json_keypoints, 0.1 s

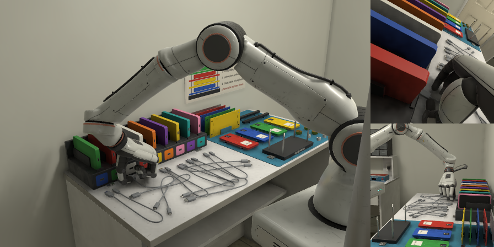R 647 262 -3, 14 2 -99, 6 -100 -1, 10, tips 24 44 155, 25 89 157, 9 62 105, -14 57 93, -30 56 84. Base. Camera -317 684 572, 79 -51 -34, -55 -84 -2
{"arm": {"points": [630.9, 259.2, 116.3, 646.4, 276.9, -2.4, 648.3, 246.6, -2.8], "thumb": [24.1, 43.9, 154.7], "index": [24.9, 89.3, 156.5], "middle": [8.9, 61.8, 105.3], "ring": [-14.4, 57.1, 93.5], "little": [-30.4, 55.9, 84.5]}, "base": [0.0, 0.0, 0.000]}

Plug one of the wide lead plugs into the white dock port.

{"arm": {"points": [630.8, 259.1, 114.5, 646.5, 274.4, -4.1, 648.1, 249.0, -4.5], "thumb": [24.1, 47.9, 154.7], "index": [24.9, 84.8, 156.5], "middle": [8.6, 62.1, 105.1], "ring": [-14.5, 57.1, 93.6], "little": [-30.0, 55.4, 84.8]}, "base": [0.0, 0.1, 0.000]}
